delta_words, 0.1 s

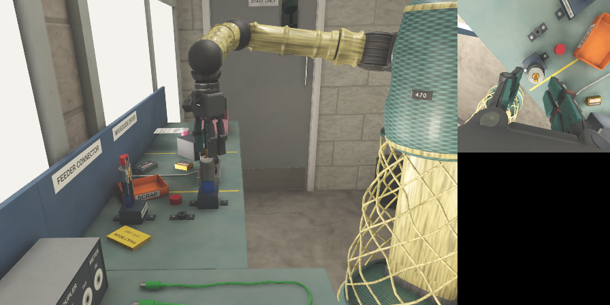R -57 282 857, 0 100 1, -59 0 81, 50. Base. Camera 449, -1 33 94, 100 3 0

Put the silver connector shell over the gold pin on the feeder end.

R right 1 up 26 away 12 tipaway 0 B500500500
